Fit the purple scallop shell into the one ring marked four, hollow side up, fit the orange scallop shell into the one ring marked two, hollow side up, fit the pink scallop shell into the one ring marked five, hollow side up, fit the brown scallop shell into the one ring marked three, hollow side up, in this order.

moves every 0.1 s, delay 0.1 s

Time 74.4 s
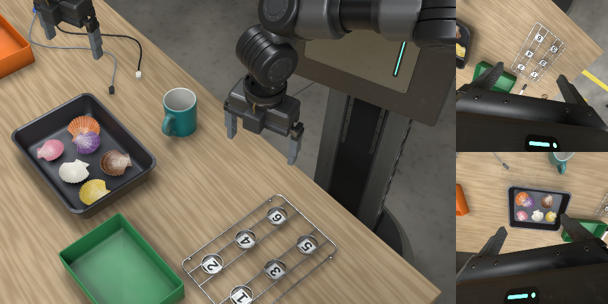C551 R421704482500600500587500451110e441620540 L513710422500600500587500450110e570617400

hold
B499500503
B495500510
B489500521
R502499500 L502499500 B484500531
B479499541
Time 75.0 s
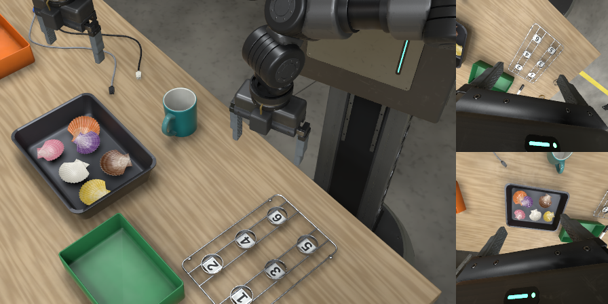C551 R422705479500600500589500454110e441620538 L517710422500600500589500454110e573617401

R502499500 B475499551
R501499499 B470498559
B467498566
B464498570
B461497574
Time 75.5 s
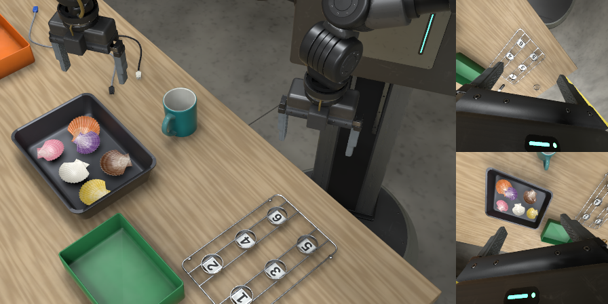C551 R436704461500600500596500473110e441619523 L540710425500600500596500473110e597617415

R500500500 L501500501 B459497580
R501500500 B458497582
B458497582
B458497582
B459497581
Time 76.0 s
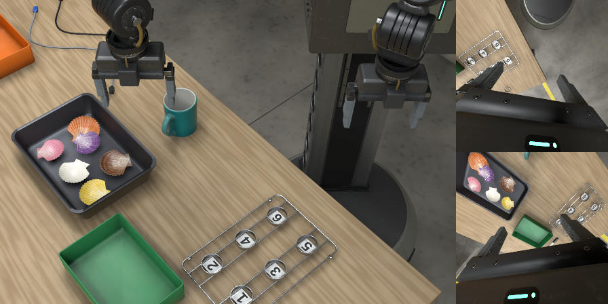C551 R457704443500600500600500499110e447619503 L568710436500600500600500499110e627617444

B461497577
B463497573
B465497567
R499500500 B469498559
B474498549
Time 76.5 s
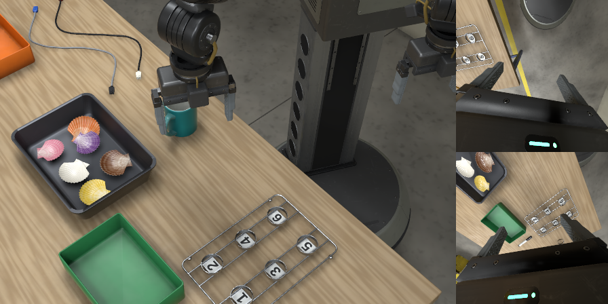C551 R486704430500600500596500530110e457619486 L594710457500600500596500529110e647617479

L499500499 B478499542
R499501499 B482499534
L499500499 B488499524
R499500500 B493499514
R499500500 L499500499
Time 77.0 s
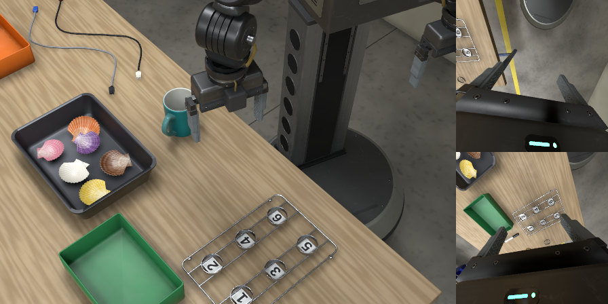C551 R499704428500600500591500541110e464619479 L602710468500600500591500541110e653617500

hold
hold
hold
hold
hold
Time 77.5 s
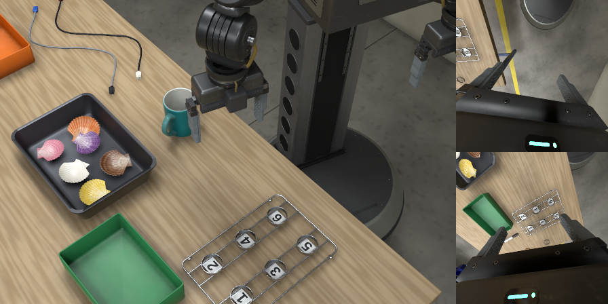C551 R499704428500600500591500542110e464620479 L602710468500600500591500541110e653617501

hold
hold
B500500500
R500503500e500504500 L500504500e500504500
R500510501e500511500 L500510500e500511500
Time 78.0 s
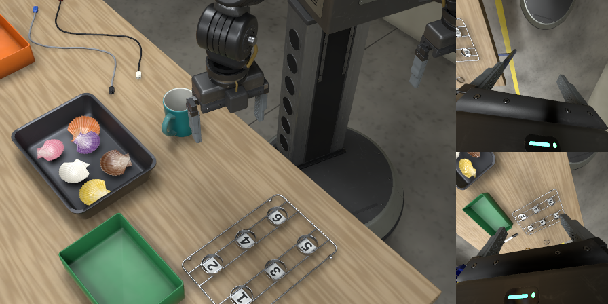C551 R499704428500600500591500542110e464619479 L602710468500600500591500541110e653617501

R500519500e500519500 L500519500e500519500
R500525500e499524499 L500525500e500524499
R500529500e499526498 L500529500e500526498
R501527500e499525498 L500527500e500525498
R501522500e500522499 L501522501e500522500
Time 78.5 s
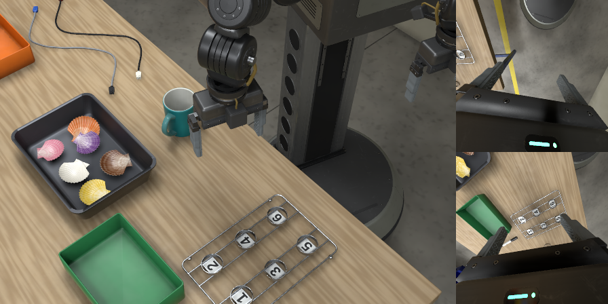C551 R499714428500600500591500542110e464629478 L602720468500600500591500542110e653626500

R500520500e500521500 L501520501e501521500
R500520501e500520501 L500520501e500521500
R500521500e500521500 L500521500e500522500
R500519500e501520501 L500519500e500520501
R500514500e502517502 L500514500e500517503
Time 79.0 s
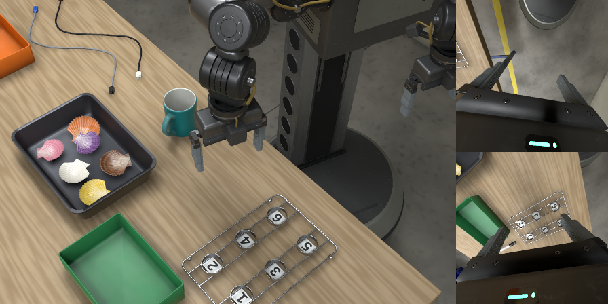C551 R499726428500600500591500542110e464640478 L602731468500600500591500541110e653638500

Le500508503
hold
hold
hold
hold
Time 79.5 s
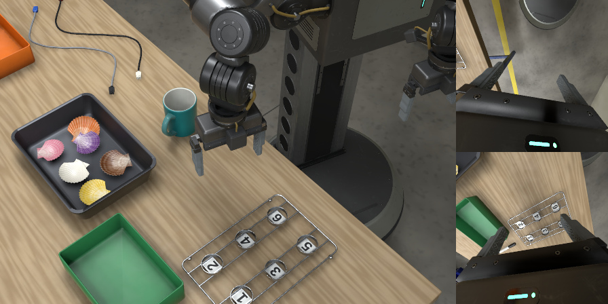C551 R499729428500600500591500542110e464644479 L602735468500600500591500541110e653642501

R500501500500500500466
R496502503500501500500
R490504507501502500500
R480507512501504501500e492501514
R471510517501506501500e490500520
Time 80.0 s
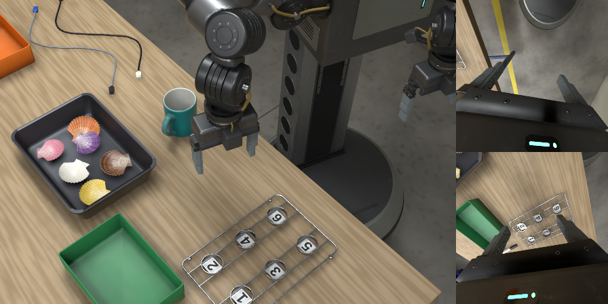C551 R496730430500600501592500540089e463645480 L602735468500600500591500541110e653642501

R462512523501508502500e484504526
R457515527502509502500e484503528
R453516528503510502500e486503529
R452516528503511501500e486505529
R453516528502510501500 L501501500
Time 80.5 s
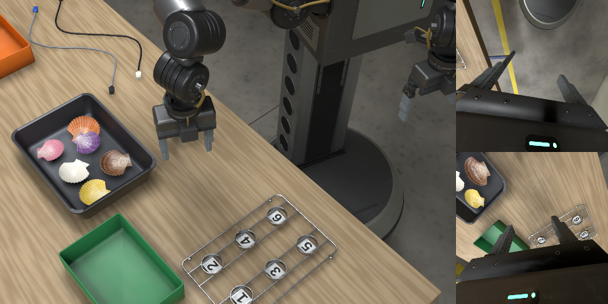C551 R475738442498600504597501525076e455647492 L602735468500600500591500541110e653642501

R453516528502510502500
R452516528503510502500
R452516529503510502500
R453516528503510502500
R453515528503511502500
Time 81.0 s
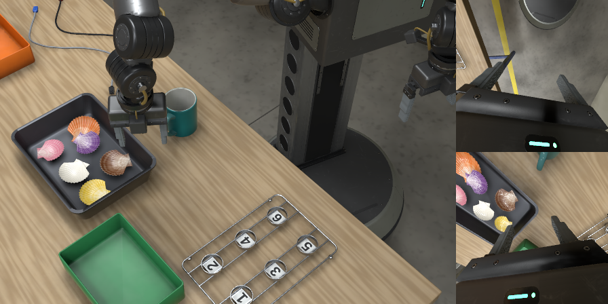C551 R451746456498600509600502508076e449651506 L602735468500600500591500541110e653642500

R453515528503511502500
R453516528502510501500
R453516528503510501500
R454515527503510501500
R459513525503509501500
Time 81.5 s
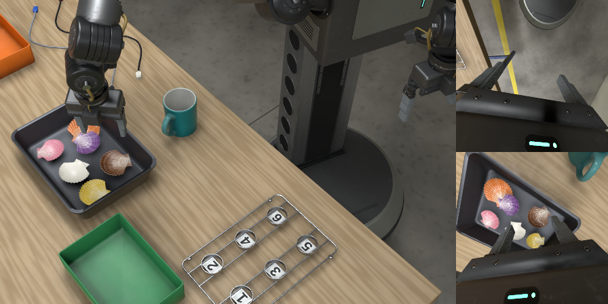C551 R427754470499599514599503490076e445655512 L602735468500600500591500541110e653642500

R466511520502507501500
R475508514501505502500
R484505509
R493502505500501501500
hold
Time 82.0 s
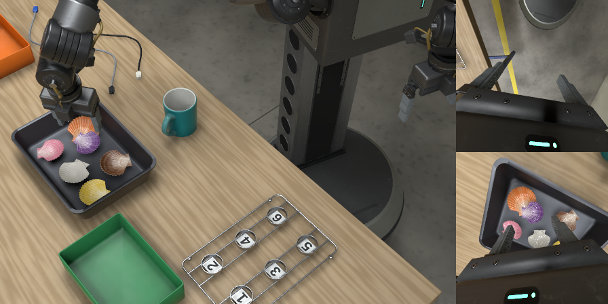C551 R414759478499599516598504481076e443659513 L602735468500600500591500541110e653642500

R500499500
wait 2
R500504500
R500510500
R500519500499501499500
R500525500
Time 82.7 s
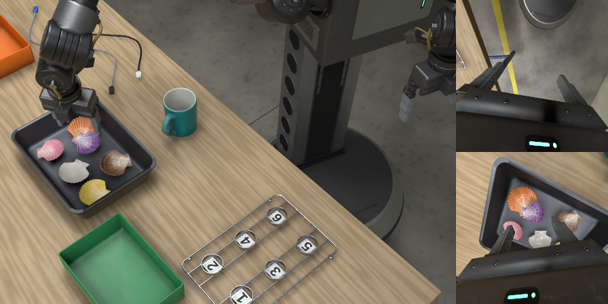C551 R413760478499599516598505480076e443660513 L602735468500600500591500541110e653642500

R500529501
R501529501499500500500
R501525501
R501518501
R500510501
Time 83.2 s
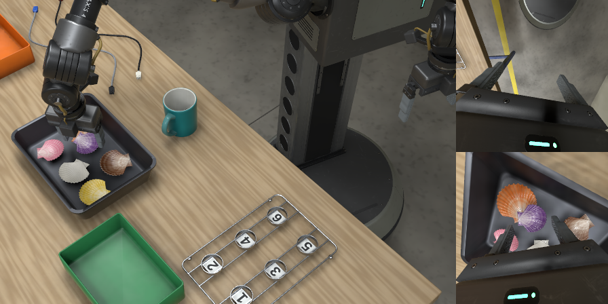C551 R413775478500599515598503479076e439668511 L602735468500600500591500541110e653642500

R500505502
R500502501
hold
hold
R500499500500500500484
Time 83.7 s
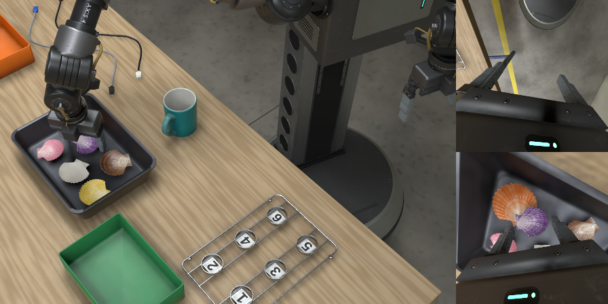C551 R413778479500599515598503479076e439670511 L602735468500600500591500541110e653642500

hold
hold
hold
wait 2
R501497500
R501493500
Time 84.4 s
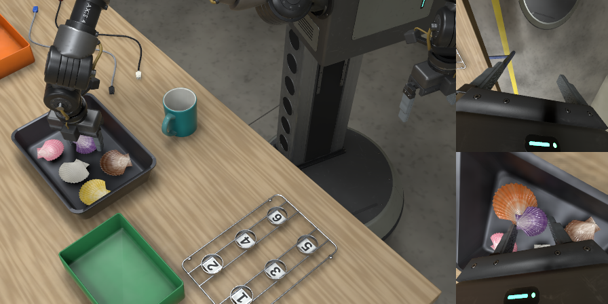C551 R413778479500599515598503479063e439670511 L602735468500600500591500541110e653642500

R500484499
R501475498
R504467496
R510464492
R518469486499498500500
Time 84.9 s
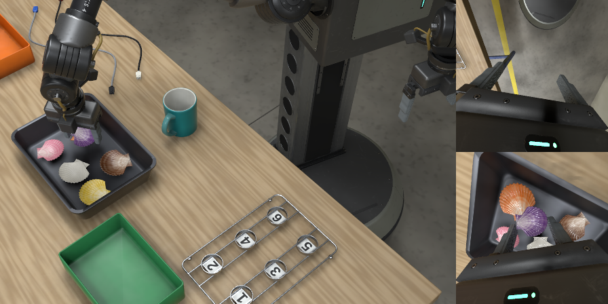C551 R414768478500599515598503479063e441664513 L602735468500600500591500541110e653642500

R528478480498495499500
R536489474498493499500
R542496469498493499500
R546500467498493499500
R547501466498492499500
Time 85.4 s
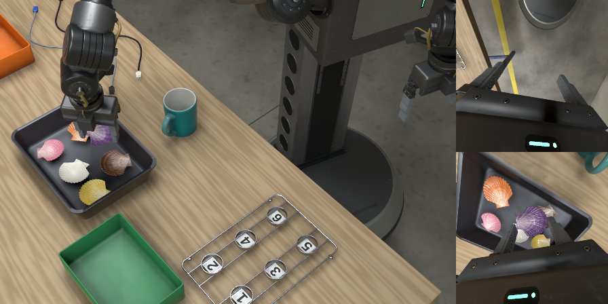C551 R426758469499599512599503486063e444659511 L602735468500600500591500541110e653642500

R547501467498492499500
R547501466498493499500
R546502466498493499500
R547503466497492499500e502512468
R547504466497492499500e507507465
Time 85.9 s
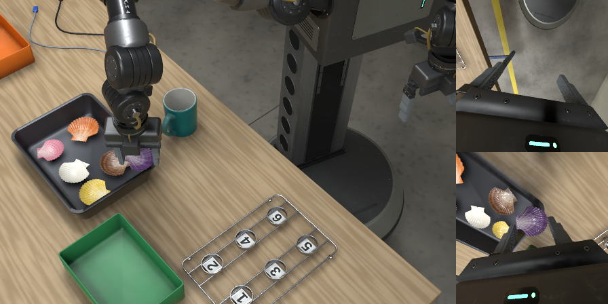C551 R452759450499600509600501500063e443663499 L602735468500600500591500541110e653642500

R546505467498493498500e509509462
R547507467498493498500e512509459
R547508467498493498500e515507458
R546508466497492499500e519505458
R546507466497492499500e524502458
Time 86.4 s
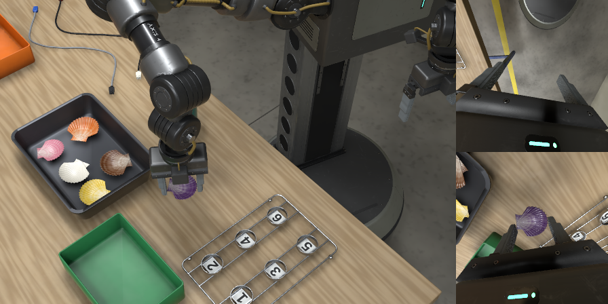C551 R476762433500600505599500514063e449667479 L602735468500600500591500541110e653642501

R546507467497493498500e530496459
R546507467498493498500e534491461
R542506470498493498500
R535505475498494498500
R525503482498496498500
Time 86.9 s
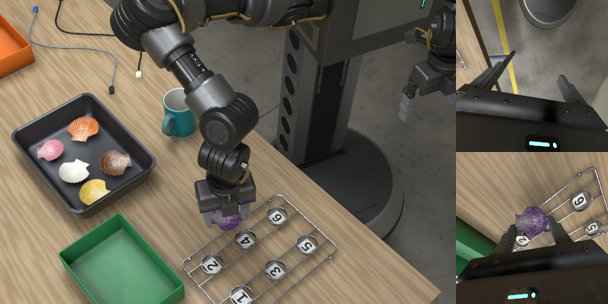C551 R499766417501600502597499526063e465665458 L602735468500600500591500541110e653642501

R516502488498497499500
R508500494
hold
hold
hold
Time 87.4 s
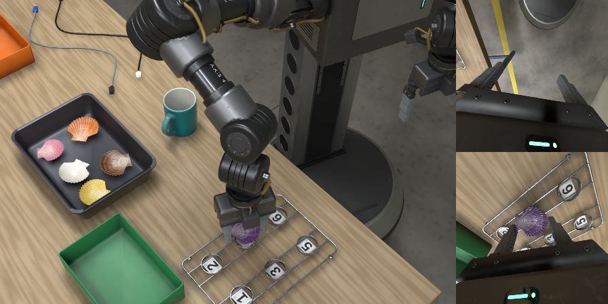C551 R507767412502600500595498530063e472664452 L602735468500600500591500541110e653642501

R499503500
R499506500
R499510501501500500500
R500512501
R500513501
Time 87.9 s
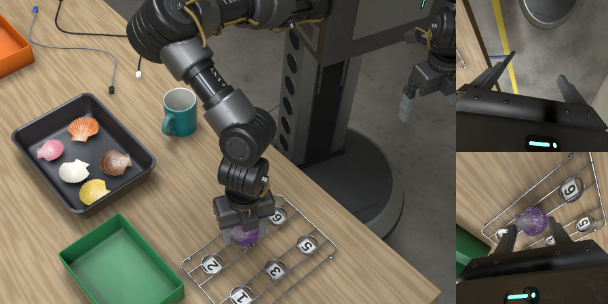C551 R507770412502600501595498530063e472665452 L602735468500600500591500541110e653642501

R500512500
R500508500
R500504500500500500510
R500501500500500500509
hold
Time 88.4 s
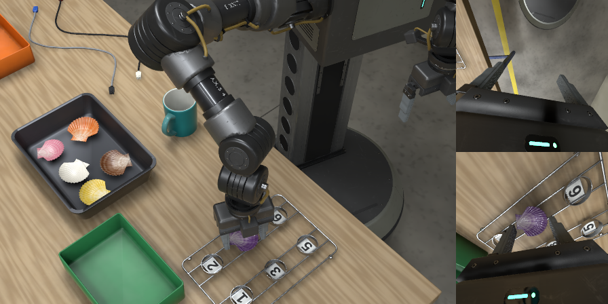C551 R507775412502600501595498530073e472668450 L602735468500600500591500541110e653642501

hold
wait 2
R500496501
R499491501
R495484504
R490480508500499500509
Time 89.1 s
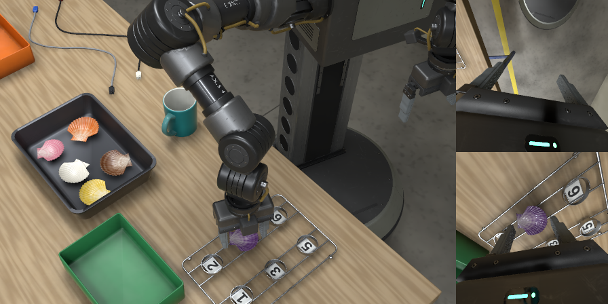C551 R506773412502600501595498530072e472667450 L602735468500600500591500541110e653642501

R481479516500495500500
R472481522500490500500
R464484529500487499500
R459488533500486499500e462508544
R458491535500485499500e468503546
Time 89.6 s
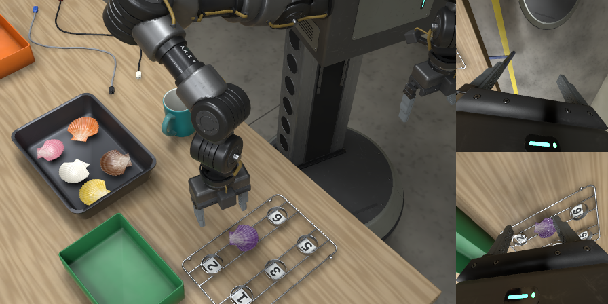C551 R495763421503600501591497541081e459666464 L602735468500600500591500541110e653642501

R457492536500485499500e477493547
R457491536501486499500
R456490537501486500500
R456490536501486500500
R456491536501486499500
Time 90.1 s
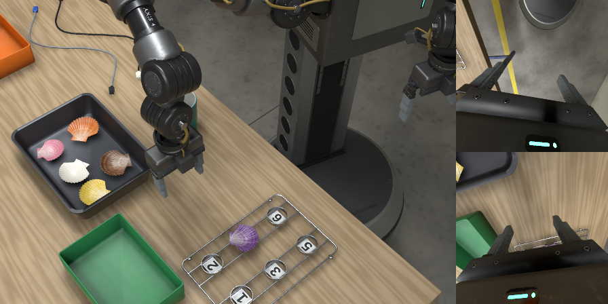C551 R471759440505600502576495565081e447662488 L602735468500600500591500542110e653642500

R457491535500486499500
R457492536500486499500
R456494536501486500500
R457497536501486499500
R457500535501486499500
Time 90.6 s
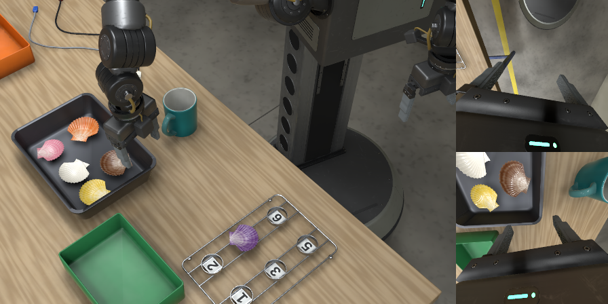C551 R449755458507600504557493582081e447654508 L602735468500600500591500541110e653642500

R456503535501486499500
R456505536501486500500
R456505536500486500500
R457505535501486500500
R458504534501486500500
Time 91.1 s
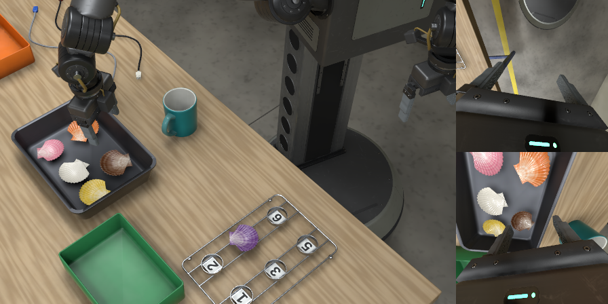C551 R426757476508600506536491593081e447651517 L602735468500600500591500541110e653642501

R462504531501487500500
R468503526501490500500
R478502519500493500500
R486501513500495500500
R494501506
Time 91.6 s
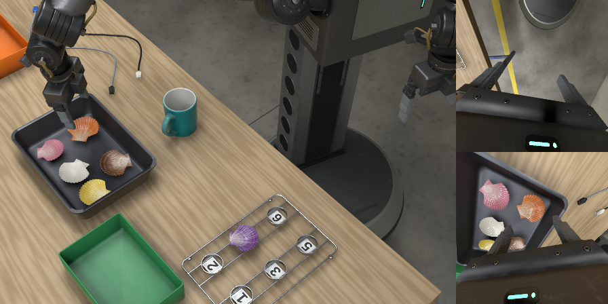C551 R410759489507599509518490598081e447653518 L602735468500600500591500541110e653642501

hold
hold
hold
hold
R500504500
R500510500
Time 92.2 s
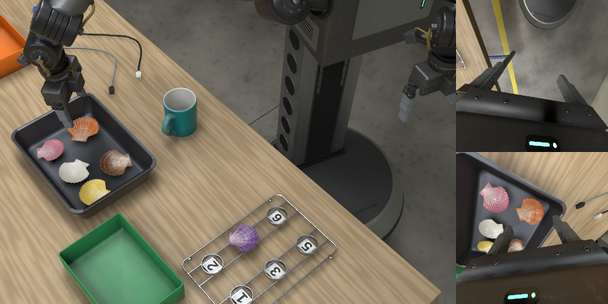C551 R409759489507599509517490598081e446653518 L602735468500600500591500541110e653642501

R501518499
R501525499
R501529500
R501530501499500501500
R502524502
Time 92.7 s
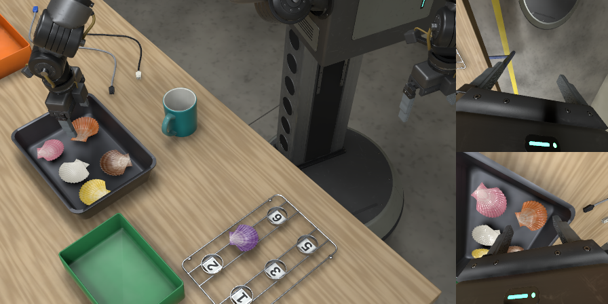C551 R409769489507599509517490598081e443659517 L602735468500600500591500541110e653642501

R502517501
R501510501
R500505500
R500502500
hold
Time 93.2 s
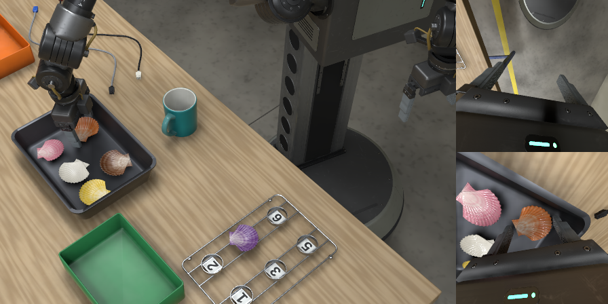C551 R410777490506599508517491598081e440664517 L602735468500600500591500541110e653642501

hold
R500499501500500500488
hold
hold
hold
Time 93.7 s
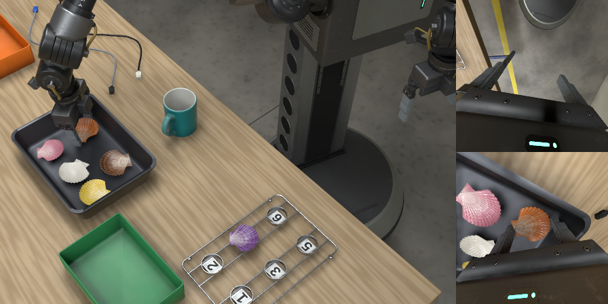C551 R410777490506599508517491598073e440664517 L602735468500600500591500541110e653642501

hold
R500500500500500500496
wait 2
R500497500
R500492499
R500481499
R501472498
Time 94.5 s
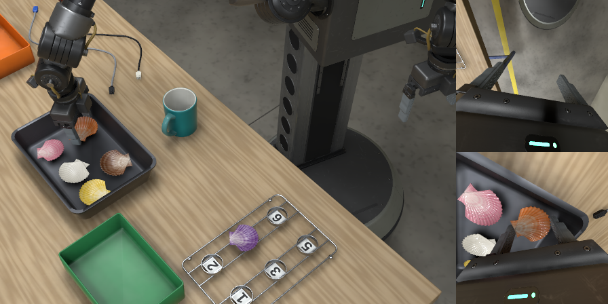C551 R409775489506599508517491598072e441664517 L602735468500600500591500541110e653642501

R505465495
R510464488
R518472479500499500500
R526482470500497500500
R533492462499496501500
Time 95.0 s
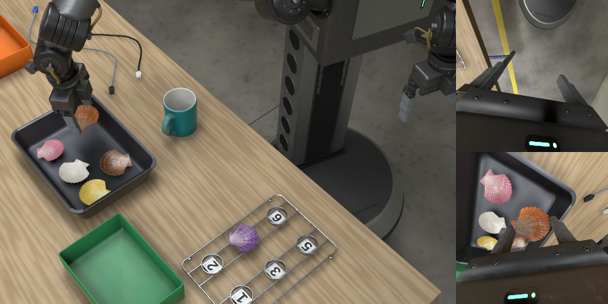C551 R415760483506600508516491598072e446653517 L602735468500600500591500541110e653642501

R537497457499496501500
R539500456499496501500
R539501455499496500500
R539501455499497500500
R539501455499497501500
